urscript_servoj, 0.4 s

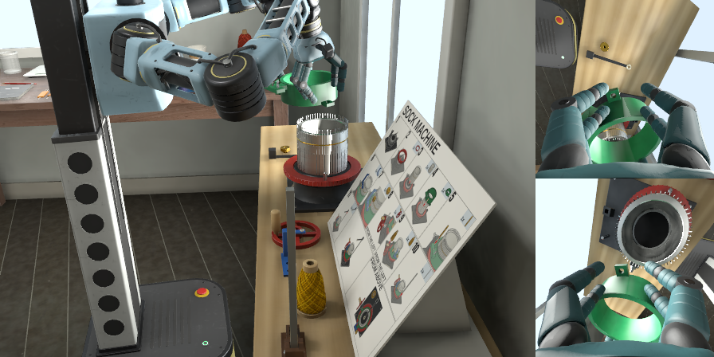R joints 76 54 -56 117 -97 102 46, 468 -198 995, 25 9 -96, -95 -19 -27, 52, tips 19 -34 131, 19 34 131, -19 36 131, -19 -37 131. L joints 100 11 -82 98 -94 98 96, 436 -33 996, 25 2 -97, 95 18 25, 41, tips 19 29 131, 19 -29 131, -19 -30 131, -19 31 131. Torso joints 623. Base. Camera 179 -1334 1321, 12 90 -42, 99 -15 -4
servoj([1.3347, 0.9473, -0.9786, 2.0338, -1.6980, 1.7749, 0.7986]) # right
rq_move(137) # right
set_thumb([0.019, -0.034, 0.131]) # right
set_index([0.019, 0.034, 0.131]) # right
set_middle([-0.019, 0.036, 0.131]) # right
set_ring([-0.019, -0.037, 0.131]) # right
servoj([1.7489, 0.1970, -1.4381, 1.7134, -1.6364, 1.7187, 1.6839]) # left
rq_move(161) # left
set_thumb([0.019, 0.029, 0.131]) # left
set_index([0.019, -0.029, 0.131]) # left
set_middle([-0.019, -0.030, 0.131]) # left
set_ring([-0.019, 0.031, 0.131]) # left
set_torso([0.623])
set_base([0.000, 0.000, 0.0000])

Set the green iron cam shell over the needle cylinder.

servoj([1.2835, 1.1956, -0.9163, 2.1385, -1.6553, 1.7683, 0.9880]) # right
set_middle([-0.019, 0.014, 0.127]) # right
set_ring([-0.019, -0.023, 0.129]) # right
servoj([1.7423, -0.0641, -1.4421, 1.3651, -1.6711, 1.6023, 1.2856]) # left
rq_move(160) # left
set_middle([-0.019, -0.023, 0.130]) # left
set_ring([-0.019, 0.021, 0.130]) # left
set_base([0.000, 0.000, 0.0003])
